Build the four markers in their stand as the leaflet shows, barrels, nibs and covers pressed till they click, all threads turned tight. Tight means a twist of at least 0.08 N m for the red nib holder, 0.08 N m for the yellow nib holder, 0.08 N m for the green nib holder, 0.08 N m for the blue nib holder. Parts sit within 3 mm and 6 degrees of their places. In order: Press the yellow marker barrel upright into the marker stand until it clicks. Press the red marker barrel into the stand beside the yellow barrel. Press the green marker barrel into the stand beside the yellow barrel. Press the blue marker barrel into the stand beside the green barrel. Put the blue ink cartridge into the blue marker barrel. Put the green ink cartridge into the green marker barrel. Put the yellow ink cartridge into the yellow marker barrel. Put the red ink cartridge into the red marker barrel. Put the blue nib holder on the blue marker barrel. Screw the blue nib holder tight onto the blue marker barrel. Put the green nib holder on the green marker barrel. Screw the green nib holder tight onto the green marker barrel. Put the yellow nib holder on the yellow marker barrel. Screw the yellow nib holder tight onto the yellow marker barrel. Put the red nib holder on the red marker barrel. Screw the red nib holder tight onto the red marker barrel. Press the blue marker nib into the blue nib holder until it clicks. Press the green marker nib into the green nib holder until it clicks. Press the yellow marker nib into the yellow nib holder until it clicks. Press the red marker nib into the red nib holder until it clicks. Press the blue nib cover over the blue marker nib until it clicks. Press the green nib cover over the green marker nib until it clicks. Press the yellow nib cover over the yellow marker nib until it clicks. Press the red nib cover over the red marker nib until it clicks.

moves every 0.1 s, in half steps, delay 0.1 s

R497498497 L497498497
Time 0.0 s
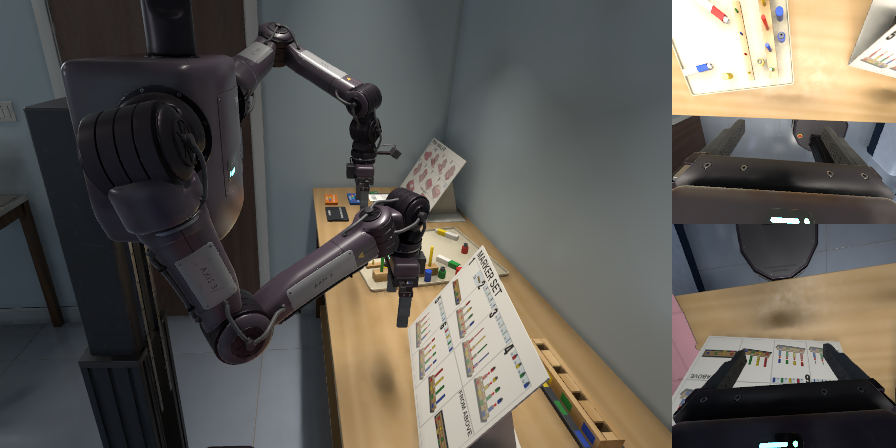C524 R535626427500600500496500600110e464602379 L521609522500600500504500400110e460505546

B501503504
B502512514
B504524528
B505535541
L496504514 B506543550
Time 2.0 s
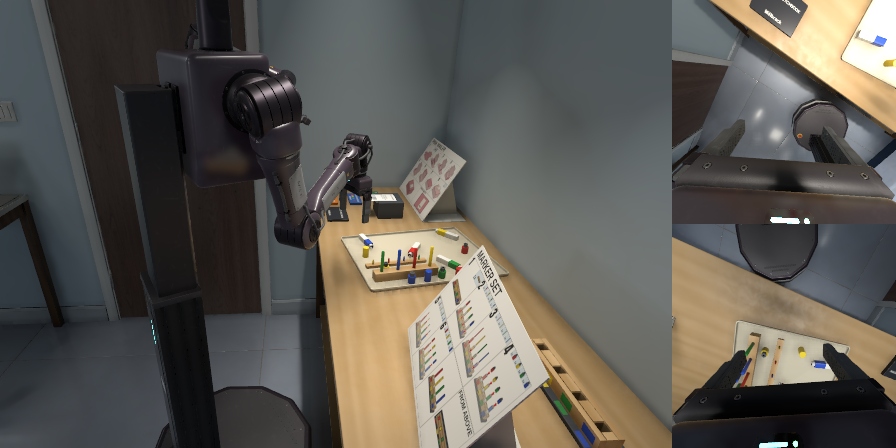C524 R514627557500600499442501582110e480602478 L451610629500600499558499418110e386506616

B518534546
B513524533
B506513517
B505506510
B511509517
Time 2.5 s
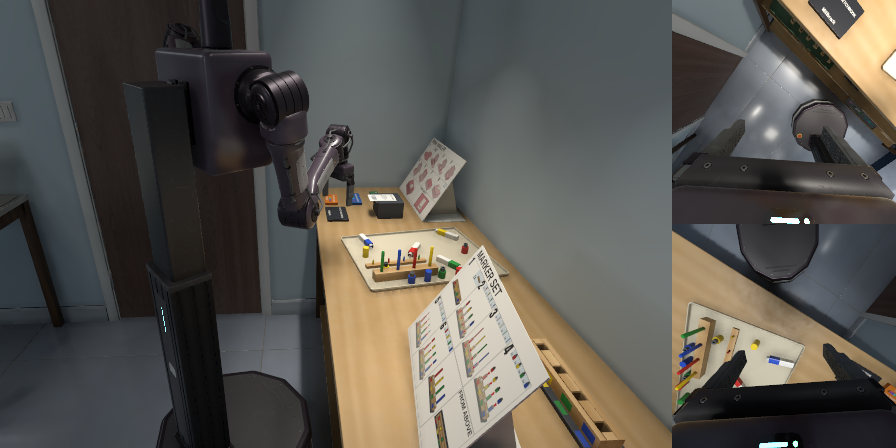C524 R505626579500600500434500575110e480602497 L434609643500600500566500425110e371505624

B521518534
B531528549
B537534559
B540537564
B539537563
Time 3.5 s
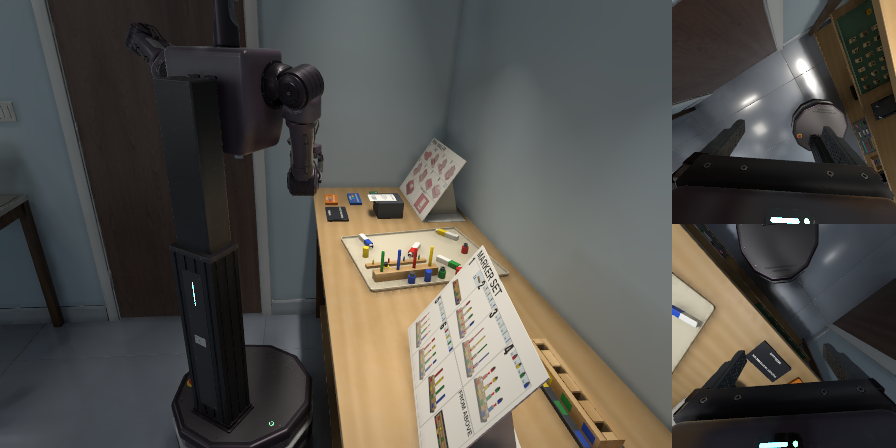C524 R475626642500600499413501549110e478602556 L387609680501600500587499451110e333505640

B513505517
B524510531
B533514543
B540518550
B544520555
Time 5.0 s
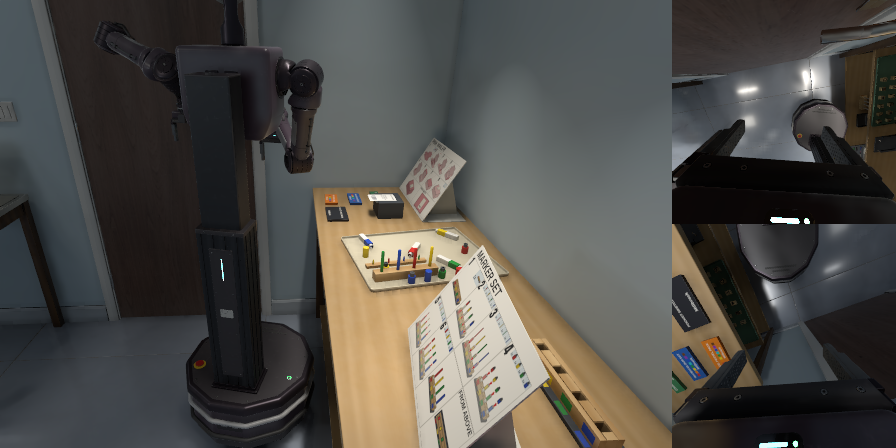C524 R439626693500600500401500517110e470602614 L344609700500600500599500483110e306505646

hold
hold
hold
hold
hold
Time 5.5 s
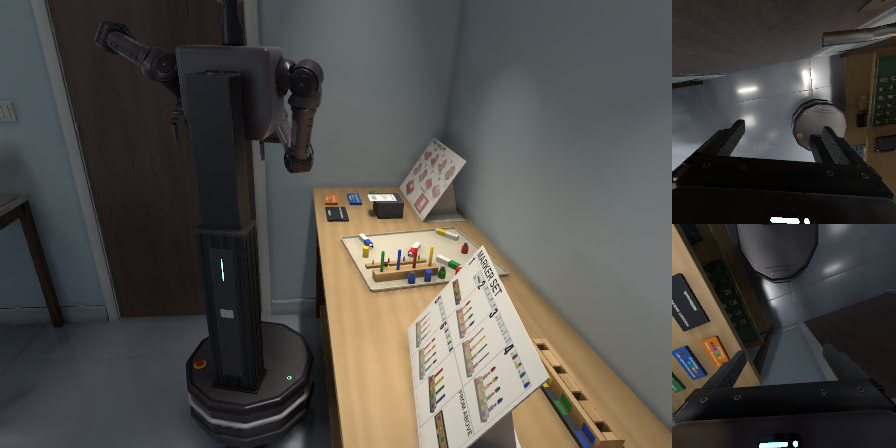C524 R439626695500600500401500517110e470602615 L343609701500600500599500483110e306505646

R503498500
R507500505503498497500
R513502510507498496500
R522502513512496492500
R530500519516494491500
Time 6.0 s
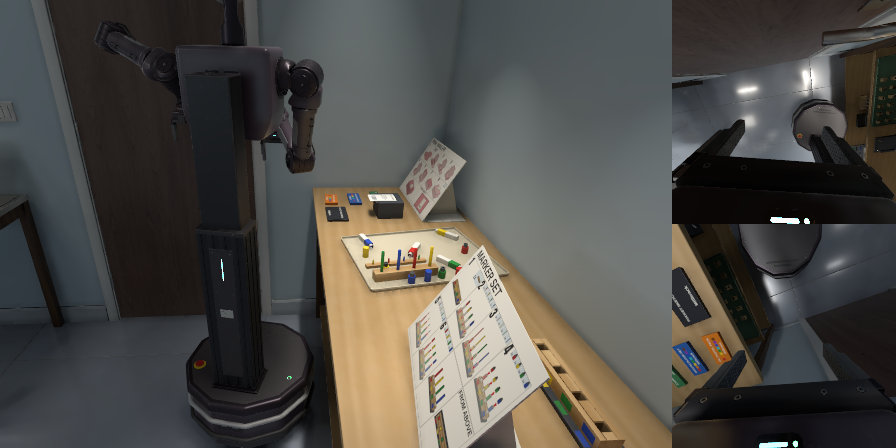C524 R441627697504600505401503515110e473602615 L343609701500600500599500483110e306505646

R535500525519490489500
R539500530522488486500
R543498535525486486500
R547496536527484485500
R548494535528480481500
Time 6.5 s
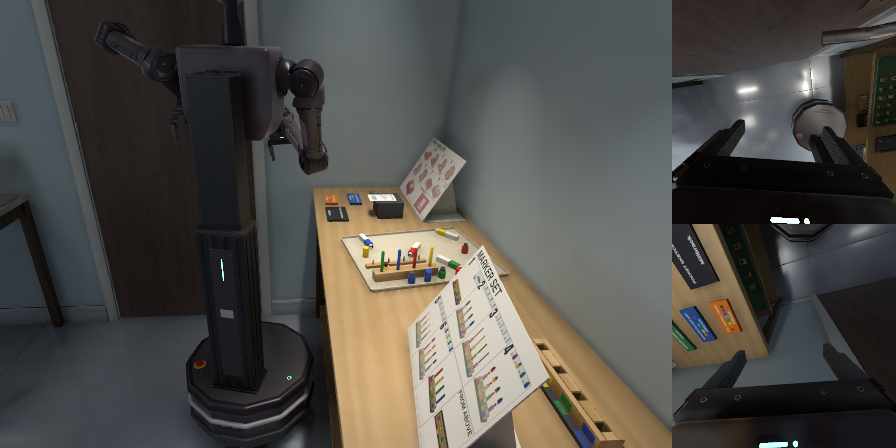C524 R451627705513596524401512506110e483602616 L343609701500600500599500483110e306505646

R550494534528476481500
R547492531527472482500
R546492526526470481500
R544494520524466482500
R540500510521464482500e584462491
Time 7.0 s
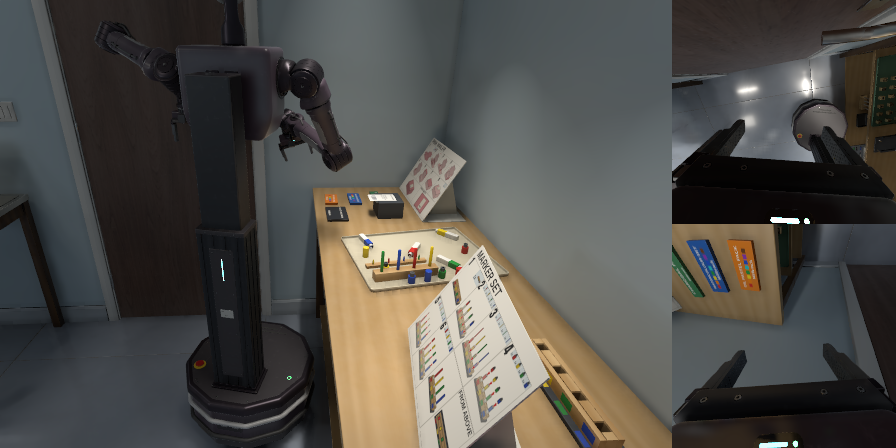C524 R464625714520582554407533484110e509596614 L343609701500600500599500483110e306505646

R540504500516462481500e587452494
R543508489511460482500e585446488
R543516476505460485500e578444481
R543522464498462486500e571440476
R546526450494462487500e566434472 L500498497
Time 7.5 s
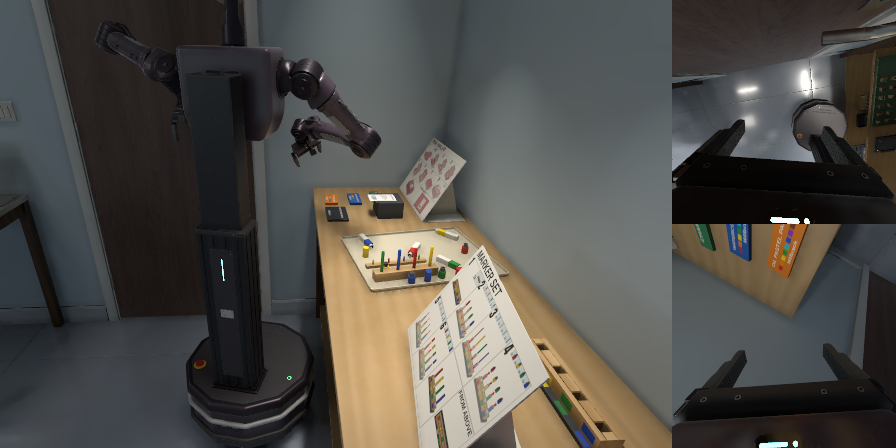C524 R476629710510574566425549456110e532580609 L344609701500600500599500483110e306505646

R550530439488464489500e565428468
R557532428484468490500e558426466
R560532417481472493500e551422464
R564530408478476495500e543420464
R563526401473480497500e534424463
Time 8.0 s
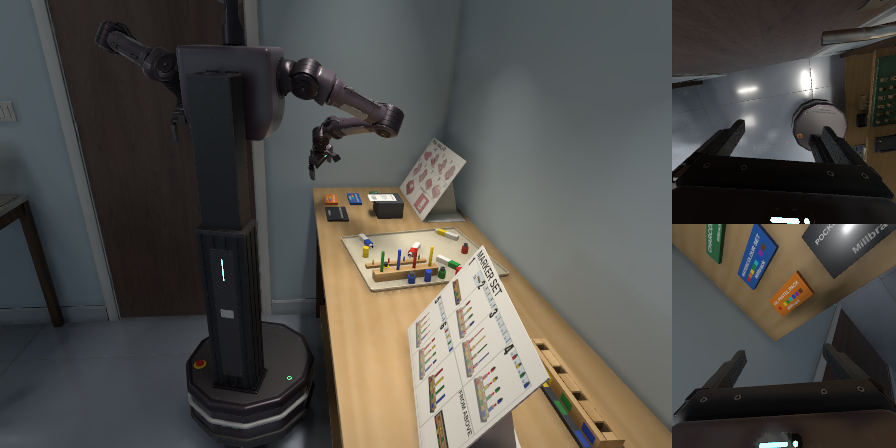C524 R489637692498582557445547431110e546563601 L343609701500600500599500483110e306506646

R563522396472484498500e526428459
R561516393470488499500e519432460
R558510395472490501500e513434463
R552504398473494502500
R545500401473498502500
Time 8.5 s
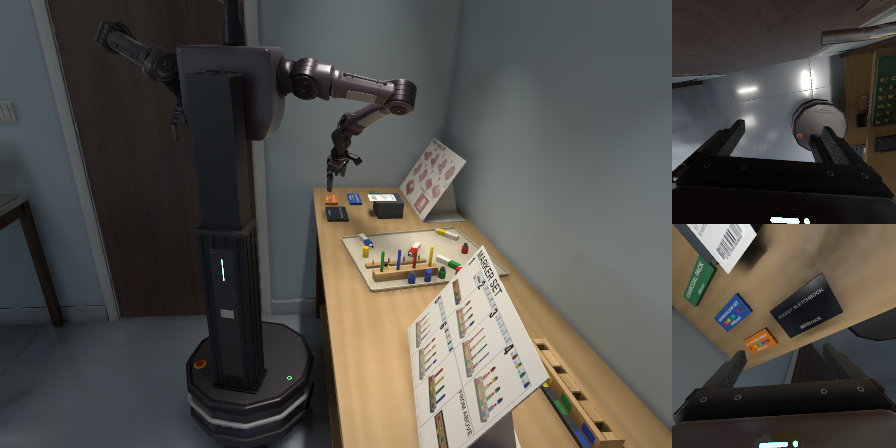C524 R506641664493594533455526415110e553542589 L344609701500600500599500483110e306505646

R538496409476500502500
R532492417479500503500
R527490427480502504500
R520490438483504504500
R515492450487504503500
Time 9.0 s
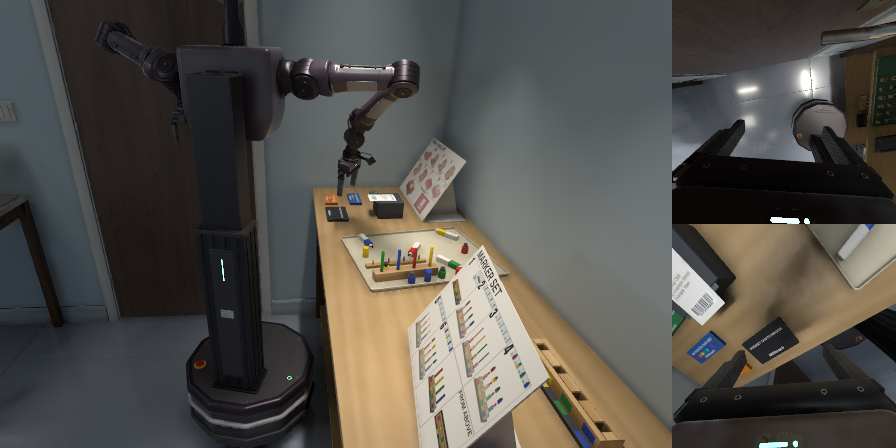C524 R515639640490599511453505412110e552526579 L344609701500600500599500483110e306505646

R512494461491502502500e496490483
R506494474494502502500e497496487
R502496487
hold
R500500497
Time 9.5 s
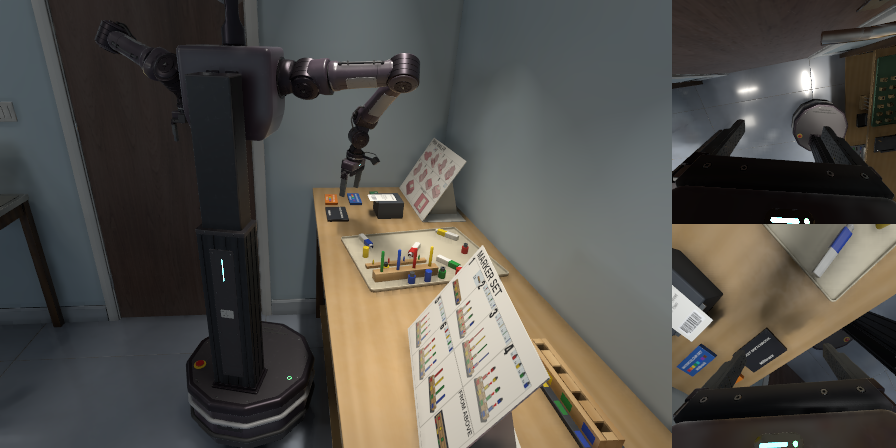C524 R517638634488599507452500412110e551523576 L344609701500600500599500483110e306505646

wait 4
R499498496
hold
hold
R499490498
R503480497499500498500
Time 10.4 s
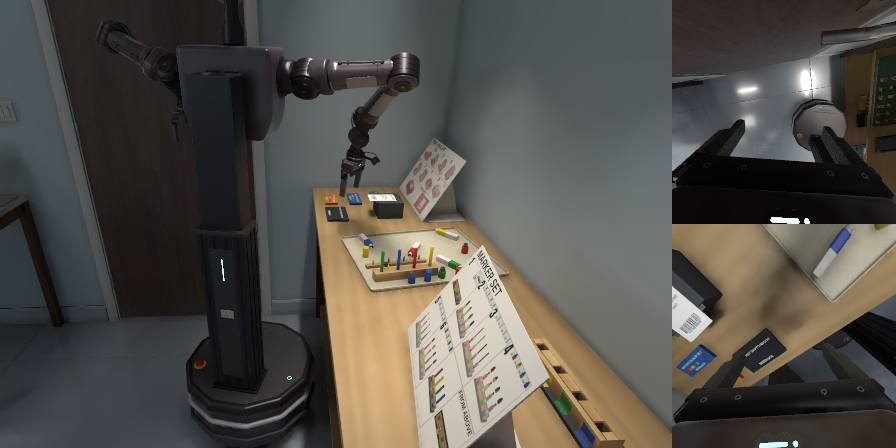C524 R517638633488599506452500412110e551523576 L344609701500600500599500483110e306505646

R524474503498502494500
R550476510494504490500
R578492515491506484500
R597508517489506481460
R607516517487508479460
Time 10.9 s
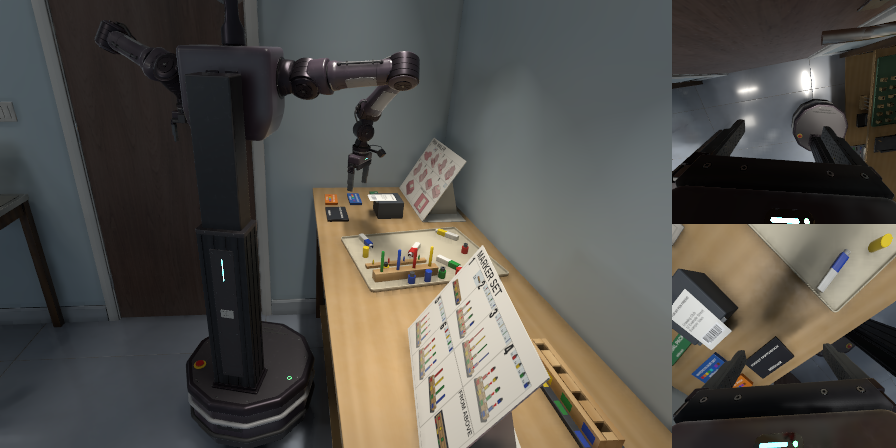C524 R528633635496600502449500414110e551523576 L343609701500600500599500483110e306505646

R610518511486508478460
R610518506485508476500
R609518499485510476500
R609518489485510476460
R609518480485508476460
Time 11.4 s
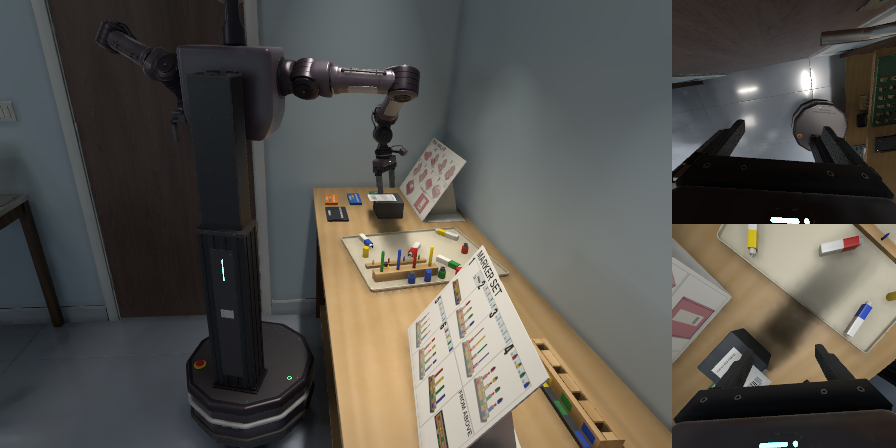C524 R561639638517598486442499419073e553534585 L344609701500600500599500483110e306505646

R607518471485508476470
R605518463483508477500
R600516451483508477500
R598514445485508479500
R594514443485508479500
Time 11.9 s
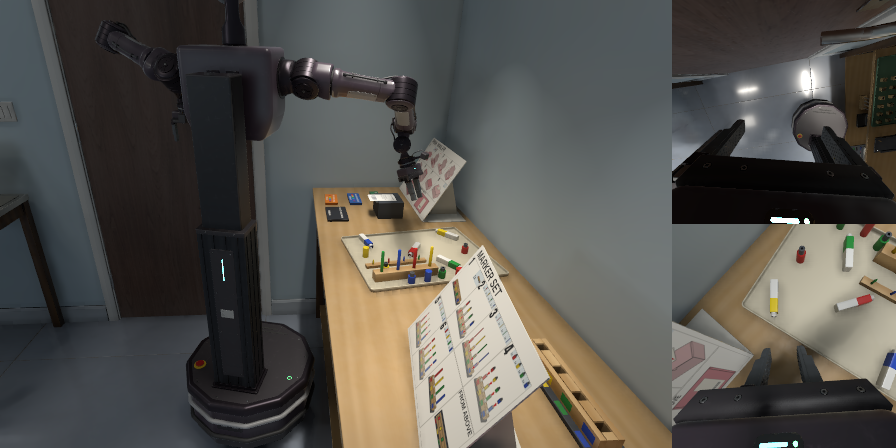C524 R590644628535589470435499424036e553541590 L344609701500600500599500483110e306505646

R587516444484508482500
R572520454487506485500
R555524466491504487500
R528526481495502491500
R508526491
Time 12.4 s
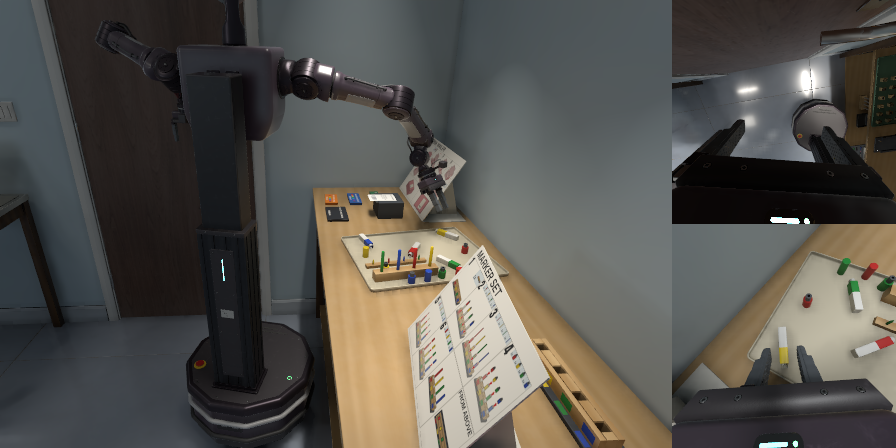C524 R609650616544579457430500428036e551549595 L344609701500600500599500483110e306505646

R499522498
R499516498
R497510500
R497504497
hold
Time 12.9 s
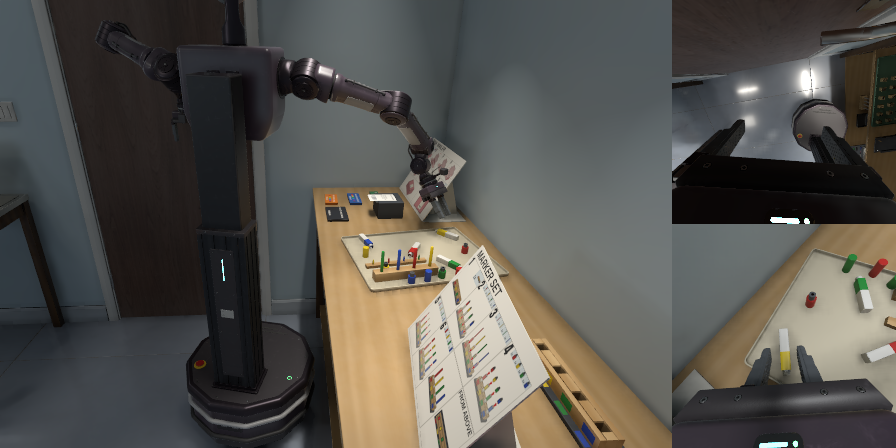C524 R610655616544579457430500428036e550552597 L344609701500600500599500483110e306505646

hold
R497498500
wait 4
R497496500
hold
hold
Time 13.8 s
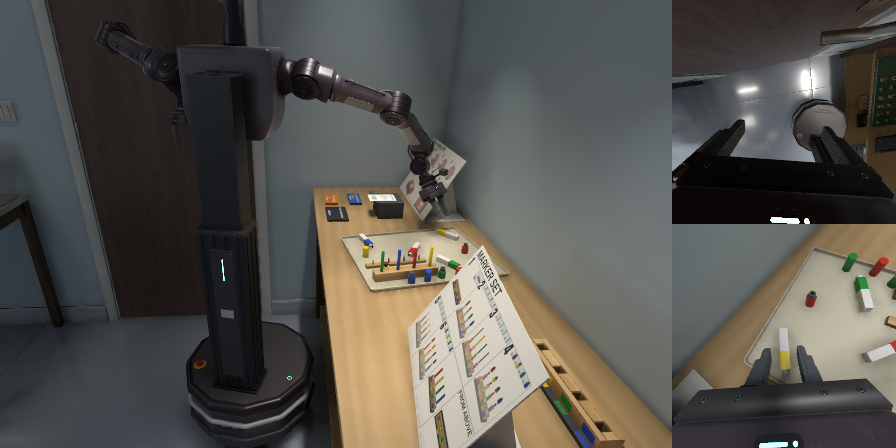C524 R610655616544579457430500428036e550552597 L344609701500600500599500483110e306505646

hold
R497518500
R496538501
R494552502
R497556503e480540538
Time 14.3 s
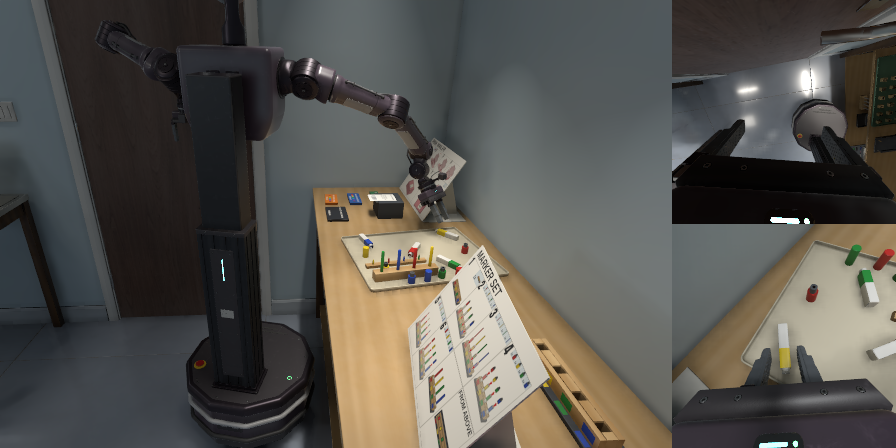C524 R609663617544579457430500428036e548557600 L344609701500600500599500483110e306505646

R496548501
R498534501
R497522497
R497514497
hold
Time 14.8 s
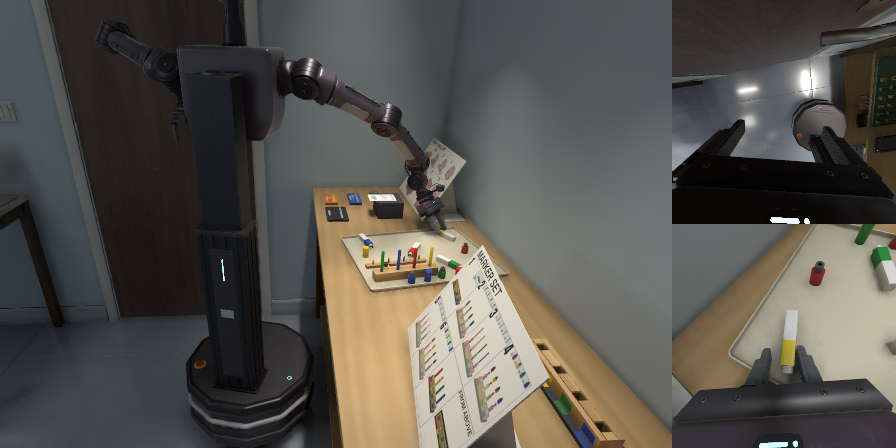C524 R609672617544579457430500428036e545564606 L344609701500600500599500483110e306506646

hold
R499498498
R499498498500500500474
hold
hold
hold
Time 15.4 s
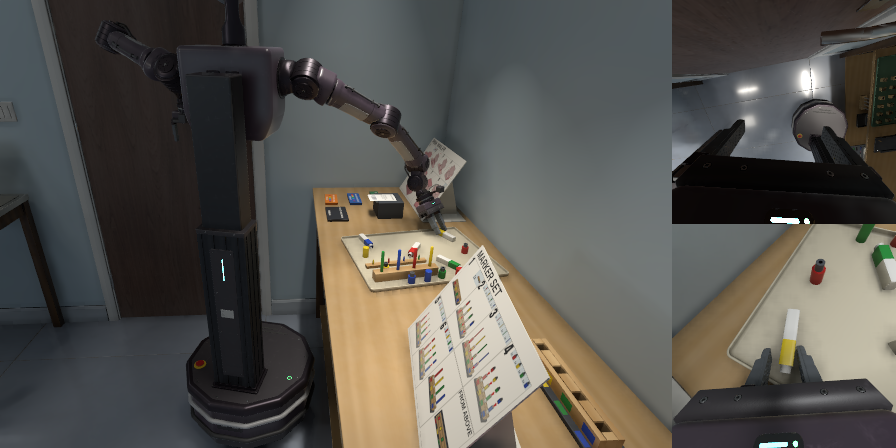C524 R609672617544579457430500428022e544564606 L344609701500600500599500483110e306506646

hold
hold
R499496498
R499490498
R499474498
R497458497
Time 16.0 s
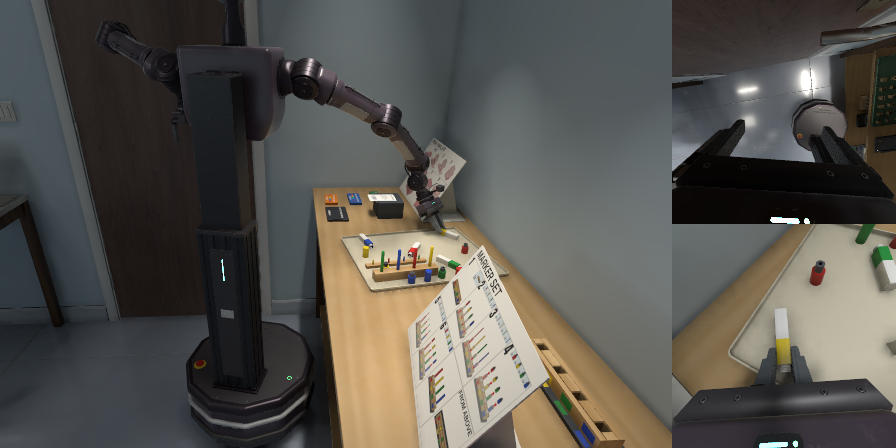C524 R609671617544579457430500428020e545564606 L344609701500600500599500483110e306506646

R497448497
R499442498
R499450498
R499466498
R499480498
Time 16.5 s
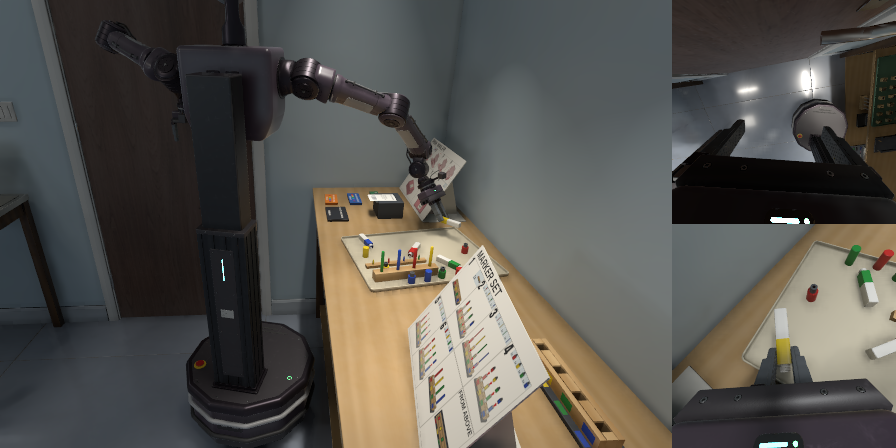C524 R609658617544579457430500428020e550554599 L344609701500600500599500483110e306506646

hold
hold
hold
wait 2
B494499500
B485496500
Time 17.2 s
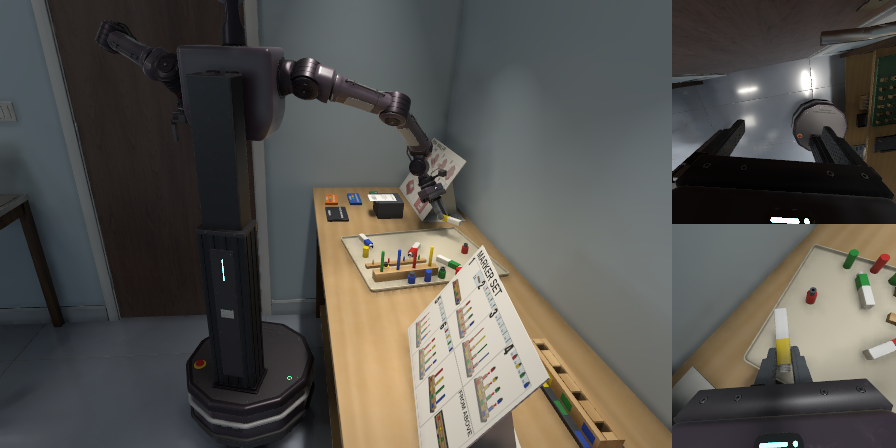C524 R609657617544578457430500428020e550553597 L344609701500600500599500483110e306506645

B474493500
B464490500
B455488500
B448487500
B442485500
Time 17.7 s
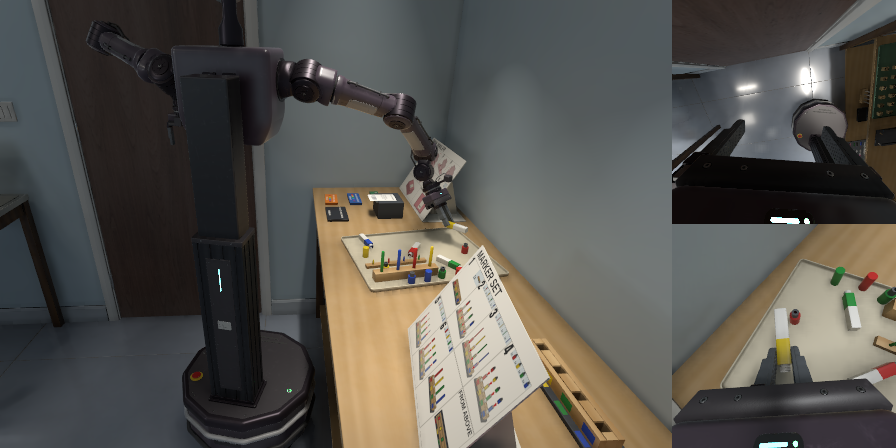C524 R611657594544579457430500428020e552552575 L346609678500600500599500483110e307506623

B439484500
B437484500
B437484500
B439484500
B442485500
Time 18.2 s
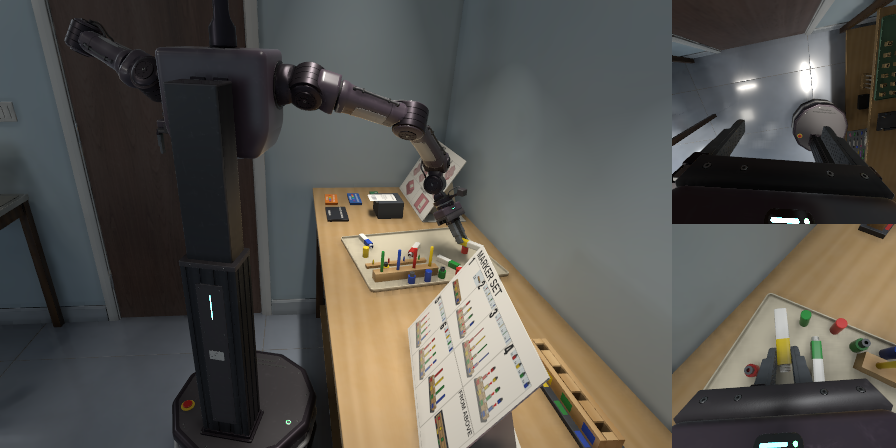C524 R614657559544579457430500428020e555553541 L349609643500600500599500483110e311506588

B447486500
B455488500
B464491500
B473493500
B483495500
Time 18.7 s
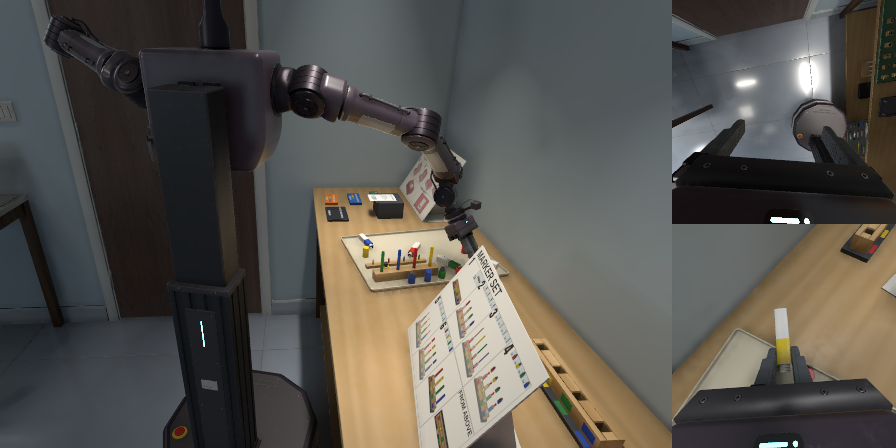C524 R616657535544579457430500428020e557553517 L351609619500600500599500483110e313505565

hold
hold
hold
hold
hold
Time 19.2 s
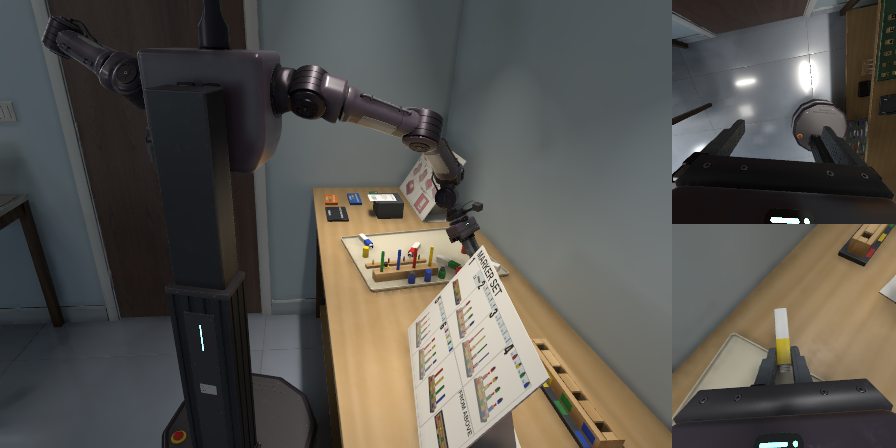C524 R616657535544578457430500428020e557553515 L351609619500600500599500483110e313505563

hold
hold
hold
hold
hold
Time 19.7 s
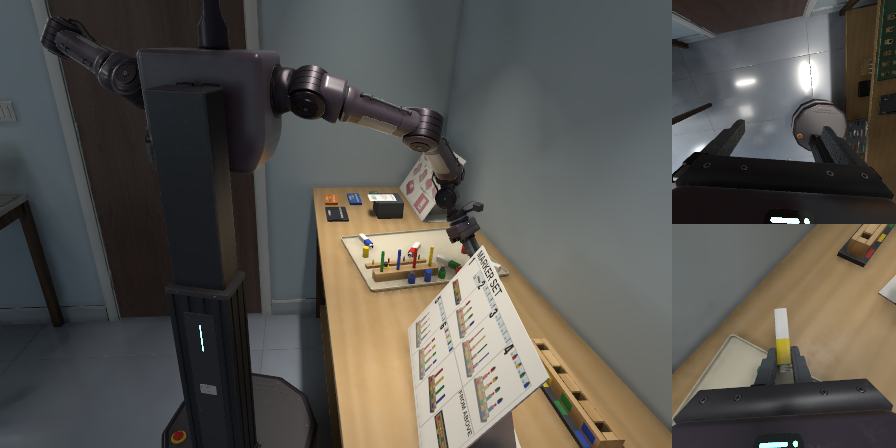C524 R616657534544579457430500428020e557553515 L351609618500600500599500483110e313505563

R499488498
R499476496500498500500
R498460489504490505500
R497448479509480511500
R497446460515462521500
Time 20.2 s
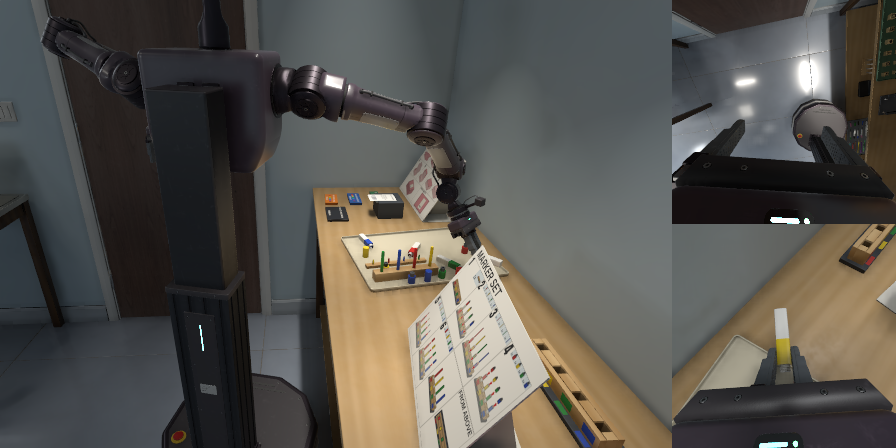C524 R616649532545581463436500423020e560543507 L351609618500600500599500483110e313506563

R493452446520446530500
R488456439520438538500
R485460439515436542500
R485460439511436543500
R488460437505436543500
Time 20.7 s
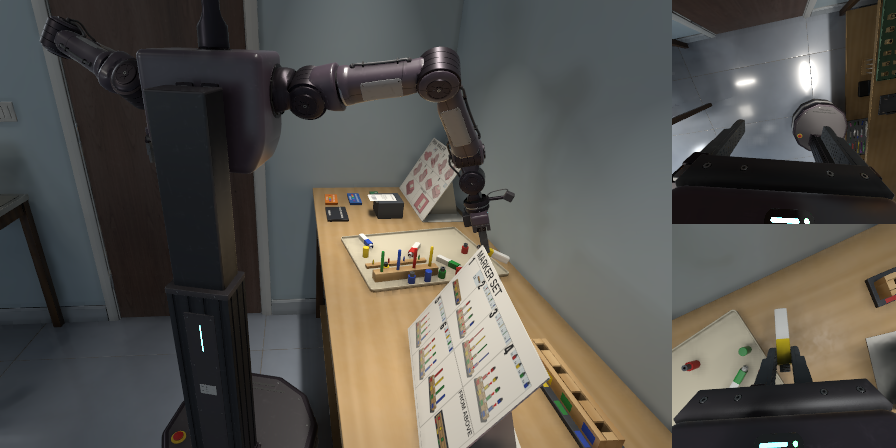C524 R613638516524597496487499401020e556514490 L351609617500600500599500483110e313505563

R490460430500436543500
R490458421497436542500
R492456414490436540500
R495456412486436539500
R498460418482444534500e516526547
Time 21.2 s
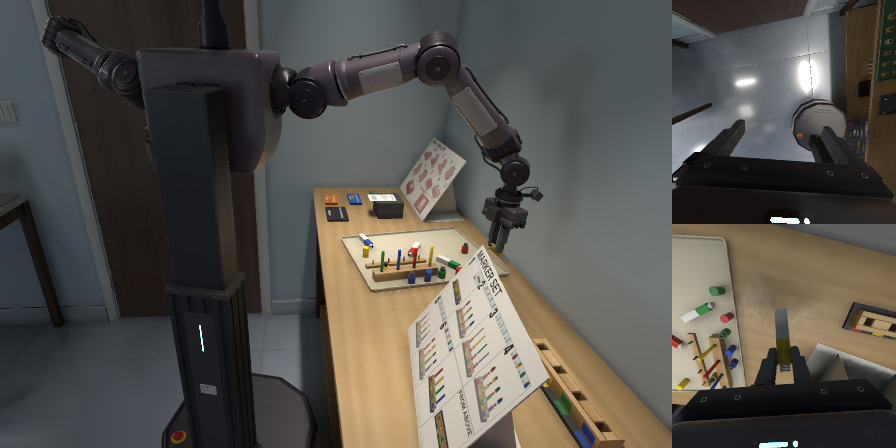C524 R611627495487599493547500412020e556510495 L351609617500600500599500483110e313505563

R500464423481452527500e515528545
R502466425480454523500e512528542
R507462415477452522500e511532543
R510458407474450522500e507532539
R514458399472450519500
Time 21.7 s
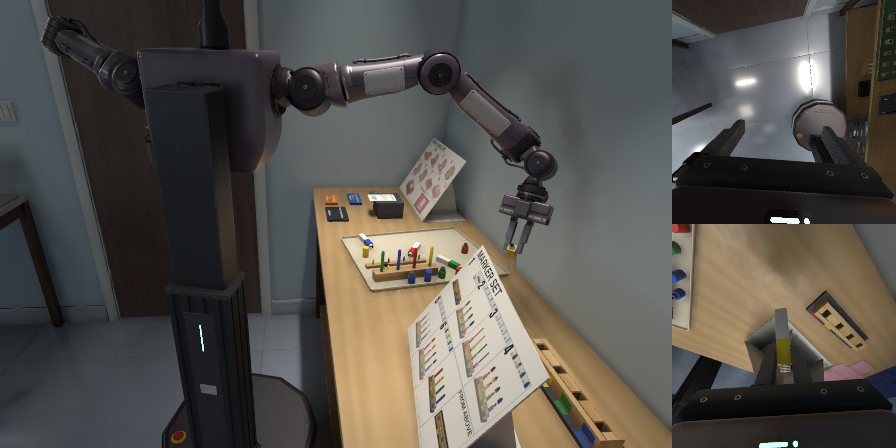C524 R614616473474589463582500442020e559518506 L351609618500600500599500483110e313505563

R522456394470450515500
R528452392471450512500
R531454392471454509500
R534458395473458505500
R535460399476462502500
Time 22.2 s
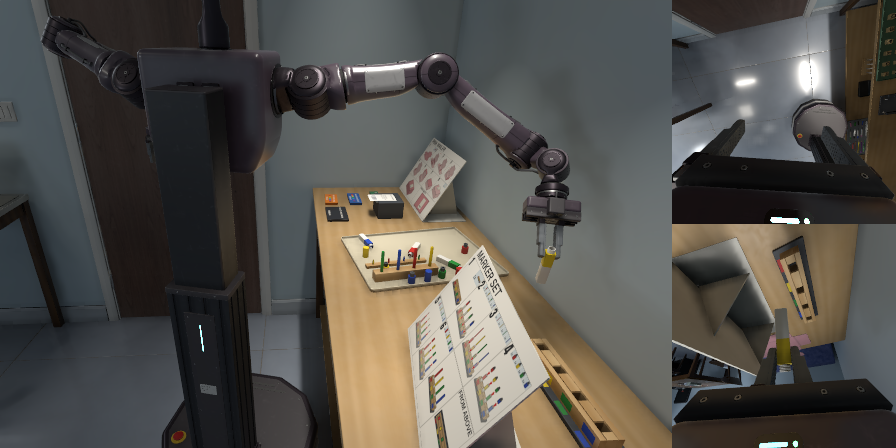C524 R622605444488573432599500483020e560520510 L351609618500600500599500483110e313505563

R531466413479468500500
R525472431482474500500
R517480452487480500500
R510488468493488498500
R503492485497494497500
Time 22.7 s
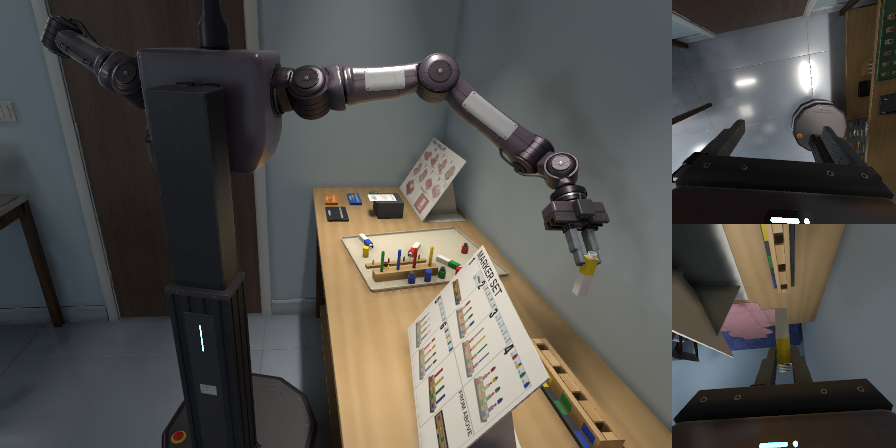C524 R629599427504562422600500505020e560521508 L351609618500600500599500483110e313505563

R498496494
R499498498500500500500
hold
hold
hold
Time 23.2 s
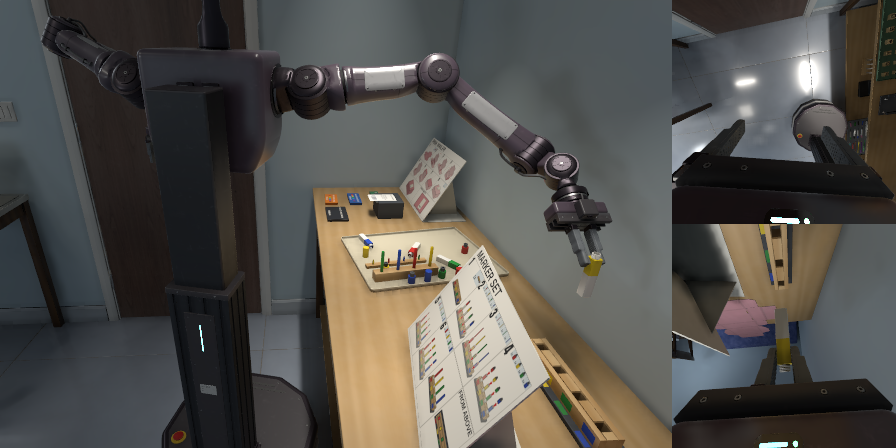C524 R629598426505562421600500506020e560521508 L351609618500600500599500483110e313505563

R496502498 L497504497
R496512498e500512497 L497514497e501514502
R497524500e500526497 L496526498e501528502
R499534498e500536500 L497536500e501536502
R499542498e502542499 L499542498e504536505
R497546497e500544497 L499546498e504538505
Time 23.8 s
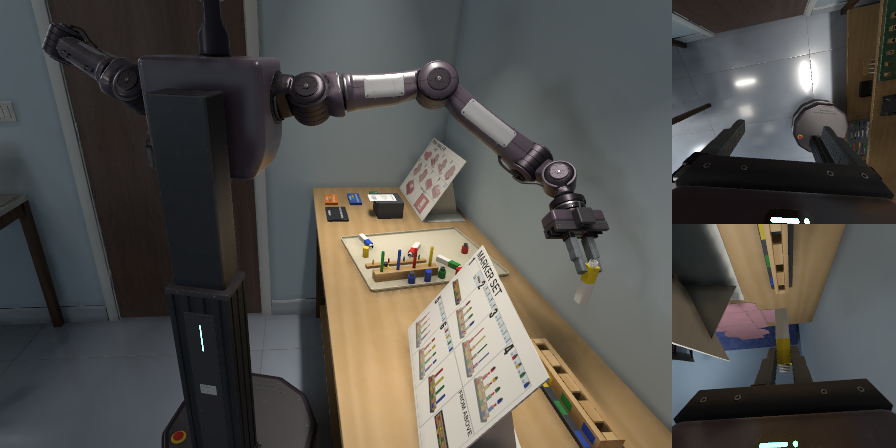C524 R629605427505562421600500506020e560528507 L351616618500600500599500483110e313513564

R497540497e500540500 L499542498e503538503
R496536498e500538500 L496538498e501538502
R497536500e500538500 L496538498e501538502
R496534498e500538500 L499536498e501538502
R497536497e500540503 L499538498e501538502
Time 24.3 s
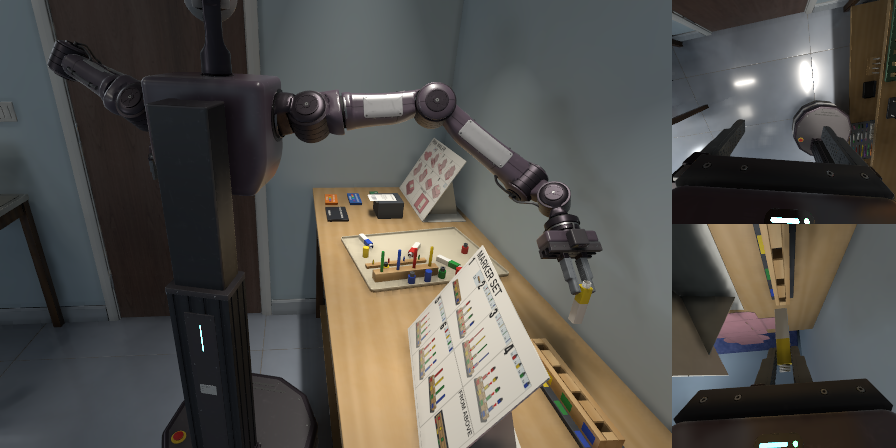C524 R629617427505562421600500506020e560539507 L351628618500600500599500483110e313524564

R499536498e500540503 L499538498e501538502
R497536497e500540500 L499538498e501538502
R497540500e500540500 L497538497e501538502
R496536498e500538500 L496538498e501538502
R497534497e498536501 L497536500e501538502
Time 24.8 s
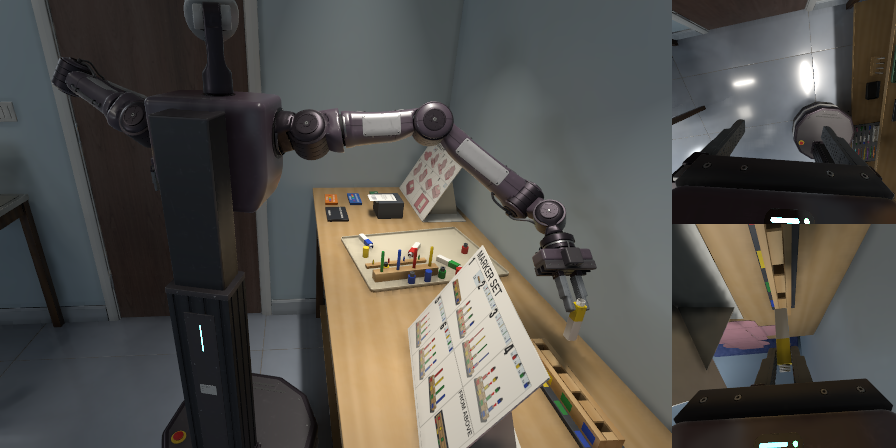C524 R629628427505562421600500506020e560550507 L351638617500600500599500483110e313535564

R499536498e500538503 L499536498e501538502
R499534498e500538500 L497536497e501536502
R497534500e500536500 L499536498e501534502
R496536498e500536500 L499538498e503536503
R497536497e500538500 L497538500e501536502
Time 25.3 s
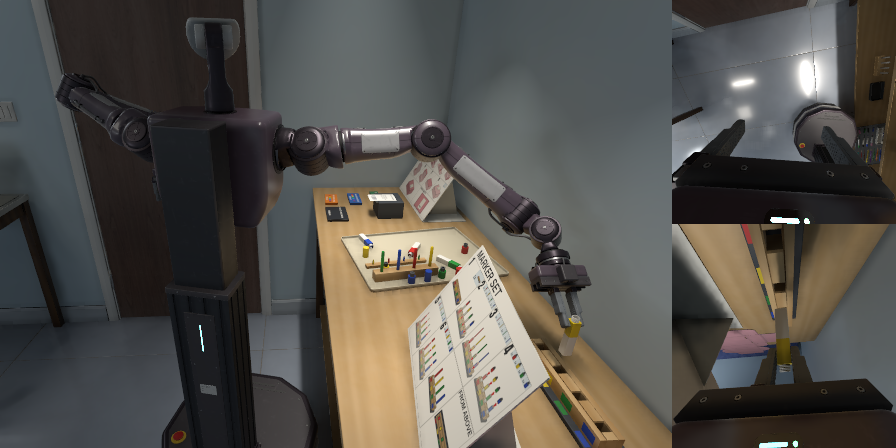C524 R629638427505562421600500506020e560561507 L351649618500600500599500483110e313545564

R497532497e500536503 L496534498e502536499
R497524500e500530506 L497524497e499536496
R497512500e498516504 L499514498e500522497
L499504498
R499498498
